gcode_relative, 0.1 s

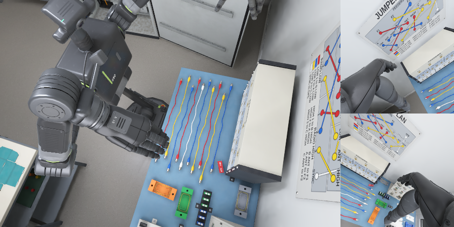R 413 -299 658, 0 1 -100, 100 0 0, 96, tips 15 -12 123, 21 106 124, 4 106 125, -13 107 122, -28 104 102. L 536 164 625, 0 0 -100, -100 0 0, 96, tips 15 12 123, 21 -106 124, 4 -106 125, -13 -107 122, -28 -104 102. Base. Camera 575 -377 1150, -22 28 -93, 93 34 -12

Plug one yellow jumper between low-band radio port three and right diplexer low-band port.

T1 G91 G1 X0.1 Y0.7 Z0.1
T2 G91 G1 X0.1 Y0.7 Z0.0
M100 (base) 9.0 -16.2 0.8
